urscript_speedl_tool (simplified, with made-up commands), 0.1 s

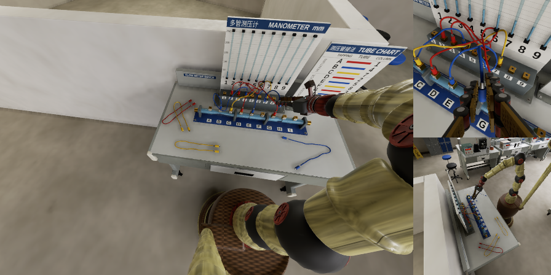R 387 531 518, -23 66 71, 92 -9 38, 12. Base. Camera 756, 0 87 50, 100 0 0

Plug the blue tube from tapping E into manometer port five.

speedl(in_tool([0.158, -0.024, 0.179, -0.09, 0.74, 0.16]), a=5)
rq_move(255)
set_base([0.000, 0.000, 0.00])
